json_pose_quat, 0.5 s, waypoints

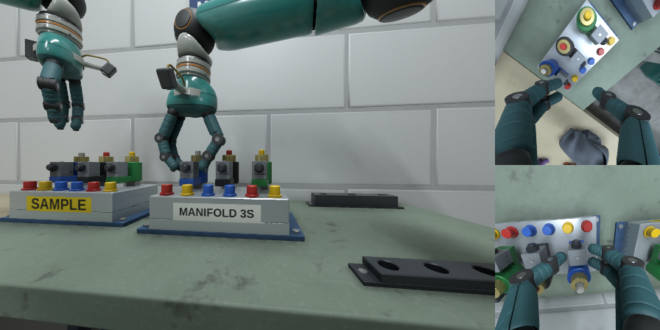R 469 143 109, -2 3 -100, 3 100 3, 32, tips 0 -25 145, 12 24 147, -12 23 147. L 463 397 194, 1 0 -100, -77 -63 -1, 45, tips 0 31 145, 12 -31 147, -12 -31 146. Base. Head 6 0. Camera 183 9 105, 99 10 0, 10 -99 0
{"right": {"position": [0.469, 0.143, 0.109], "rotation": [0.009, -0.013, -1.000, -0.017], "gripper": 0.032, "thumb": [0.000, -0.025, 0.145], "index": [0.012, 0.024, 0.147], "middle": [-0.012, 0.023, 0.147]}, "left": {"position": [0.463, 0.397, 0.194], "rotation": [0.000, -0.904, 0.428, -0.005], "gripper": 0.045, "thumb": [0.000, 0.031, 0.145], "index": [0.012, -0.031, 0.147], "middle": [-0.012, -0.031, 0.146]}, "base": [0.000, 0.000, 0.000], "head": [0.103, 0.002]}

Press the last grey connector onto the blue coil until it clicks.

{"right": {"position": [0.469, 0.142, 0.122], "gripper": 0.037, "thumb": [0.000, -0.027, 0.145], "index": [0.012, 0.027, 0.146], "middle": [-0.012, 0.026, 0.146]}, "left": {"thumb": [0.000, 0.032, 0.145], "middle": [-0.012, -0.030, 0.146]}, "head": [0.103, 0.000]}
